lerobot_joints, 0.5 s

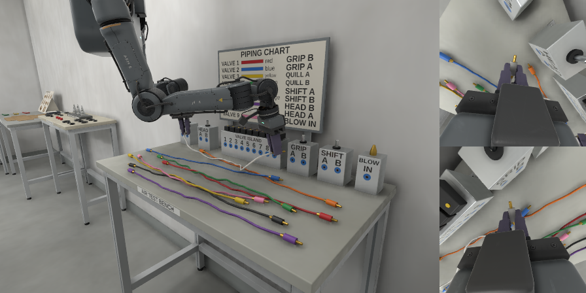R joints 11 -2 14 90 -19 -88 -2, 536 -297 95, 24 3 -97, 12 -99 -1, 14. L joints -1 30 -61 124 22 -101 115, 249 107 94, 11 12 -99, 95 -29 7, 13. Torso joints 606. Base. Camera 215 -1103 344, 15 95 -26, 99 -16 -3
{"right_j1.pos": 11.0, "right_j2.pos": -1.8, "right_j3.pos": 13.9, "right_j4.pos": 90.3, "right_j5.pos": -18.5, "right_j6.pos": -87.6, "right_j7.pos": -2.0, "right_grip.pos": 14, "left_j1.pos": -1.0, "left_j2.pos": 30.1, "left_j3.pos": -61.2, "left_j4.pos": 124.4, "left_j5.pos": 22.2, "left_j6.pos": -101.5, "left_j7.pos": 115.4, "left_grip.pos": 14, "t1.pos": 605.6, "forward.pos": 0.0, "left.pos": 0.0, "turn_left.pos": 0.0}

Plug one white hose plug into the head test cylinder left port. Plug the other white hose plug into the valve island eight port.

{"right_j1.pos": 7.8, "right_j2.pos": -9.6, "right_j3.pos": 18.0, "right_j4.pos": 94.8, "right_j5.pos": -31.4, "right_j6.pos": -91.2, "right_j7.pos": -17.9, "right_grip.pos": 0, "left_j1.pos": 1.3, "left_j2.pos": 31.4, "left_j3.pos": -62.7, "left_j4.pos": 123.8, "left_j5.pos": 11.6, "left_j6.pos": -97.9, "left_j7.pos": 96.5, "left_grip.pos": 0, "t1.pos": 605.6, "forward.pos": 0.0, "left.pos": 0.0, "turn_left.pos": 0.0}
